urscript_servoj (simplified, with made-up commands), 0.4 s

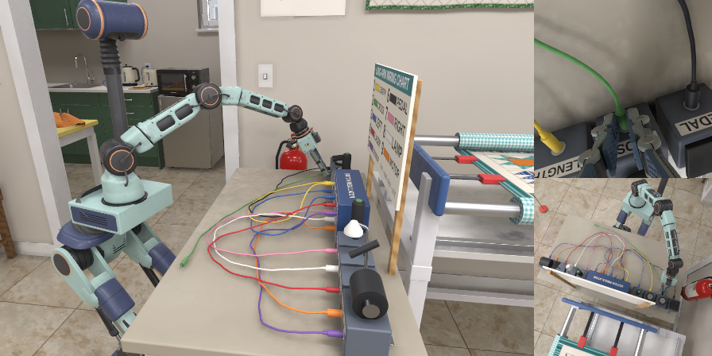R joints -55 56 -11 54 -6 42 40, 585 562 52, 47 21 -86, -27 96 9, 14. Torso joints 233. Base. Camera 919 -837 548, -37 86 -35, 92 39 0
servoj([-0.9540, 0.9820, -0.1880, 0.9498, -0.1085, 0.7329, 0.7019])
rq_move(230)
set_torso([0.233])
set_base([0.000, 0.000, 0.0000])

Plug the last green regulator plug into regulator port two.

servoj([-0.9555, 0.9786, -0.1883, 0.9555, -0.1085, 0.7341, 0.7029])
rq_move(214)
set_base([0.000, 0.000, -0.0002])
